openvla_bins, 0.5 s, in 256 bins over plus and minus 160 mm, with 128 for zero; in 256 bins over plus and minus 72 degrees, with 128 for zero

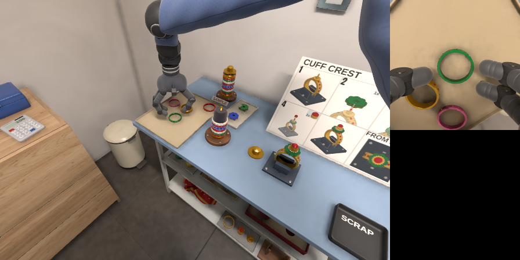R -86 -82 763, -1 71 71, -99 8 -9, 57, tips 0 -40 166, 15 39 167, -15 39 167. Camera 531, 0 -71 -71

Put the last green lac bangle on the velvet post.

127 143 144 128 128 128 95 128 128 128 128 128 128 128 128 128
